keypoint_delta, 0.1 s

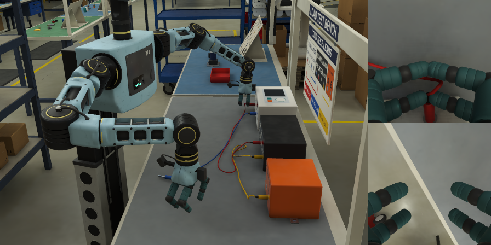R -12 633 907, 0 100 0, 52 0 85, 44, tips 19 -30 114, 19 30 114, -19 30 115, -19 -30 114. L 273 750 1905, -5 100 1, 18 0 98, 0, tips 19 4 109, 19 -7 110, -19 -10 107, -19 7 107. Base. Camera 776, -2 40 92, 100 4 0

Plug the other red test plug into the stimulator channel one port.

R499500500503500504499500496t500500500i500500500m500500500r500500500 L498500500500500505499500497t500509499i500494498m500496501r500507501 B500500500
